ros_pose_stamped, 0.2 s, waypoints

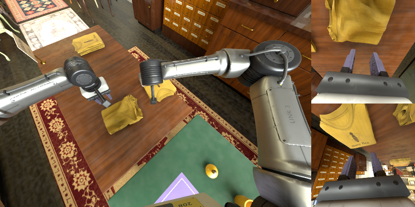R 553 -45 158, 53 -4 -85, -10 99 -10, 40. L 503 190 138, 1 0 -100, -35 94 0, 40. Base. Head -10 64. Camera 221 -11 571, 43 -8 -90, -17 -98 0
right_pose: {position: {x: 0.5530, y: -0.0451, z: 0.1583}, orientation: {x: -0.060, y: 0.959, z: -0.036, w: 0.276}}
right_gripper: {position: 0.0399}
left_pose: {position: {x: 0.5025, y: 0.1896, z: 0.1382}, orientation: {x: -0.179, y: 0.984, z: 0.001, w: 0.003}}
left_gripper: {position: 0.0398}
base: {forward: 0.0000, left: 0.0000, turn_left: 0.000}
head: {pan: -0.175, tilt: 1.116}

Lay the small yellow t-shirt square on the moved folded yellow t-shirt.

right_pose: {position: {x: 0.5154, y: -0.0290, z: 0.1528}, orientation: {x: -0.096, y: 0.976, z: -0.020, w: 0.196}}
left_pose: {position: {x: 0.5023, y: 0.1895, z: 0.1377}, orientation: {x: -0.179, y: 0.984, z: 0.001, w: 0.003}}
head: {pan: -0.178, tilt: 1.116}
